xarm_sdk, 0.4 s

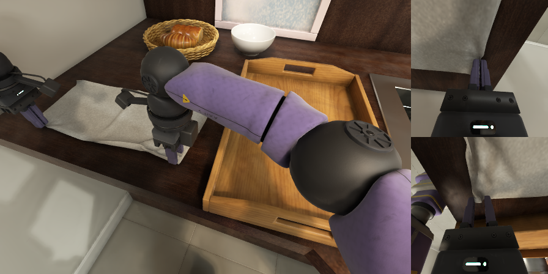R 342 167 26, 0 4 -100, 100 1 0, 18. L 325 508 18, 2 -6 -100, -100 -8 -1, 2. Camera 131 30 349, 63 22 -75, 34 -94 0
right.set_servo_cartesian([341.9, 166.9, 26.0, 179.9, -2.2, 90.5])
right.set_gripper_position(225)
left.set_servo_cartesian([324.8, 507.9, 17.5, -179.4, -3.2, -85.5])
left.set_gripper_position(23)

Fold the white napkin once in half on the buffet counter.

right.set_servo_cartesian([342.1, 167.1, 16.7, 179.9, -1.8, 90.5])
left.set_servo_cartesian([324.9, 507.9, 16.0, -179.4, -3.0, -85.5])
left.set_gripper_position(0)
